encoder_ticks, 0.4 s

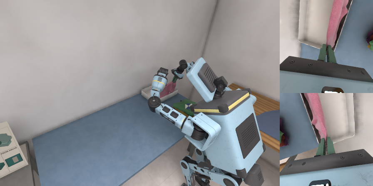R joints 128 24 -67 78 80 -100 -39, 639 -127 170, 25 13 -96, 97 -1 25, 7. L joints 127 19 -66 78 77 -100 -32, 634 82 168, 27 -13 -95, -96 -5 -27, 6. Torso joints 277. Base. Camera -179 913 911, 66 -49 -57, -59 -81 2
3506,2324,1291,2939,2961,912,1610,7,3496,2260,1302,2936,2922,907,1685,6,277,0,0,2048

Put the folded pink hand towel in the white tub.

3494,2302,1284,2879,2951,929,1571,4,3486,2240,1294,2875,2911,926,1644,5,277,0,0,2048
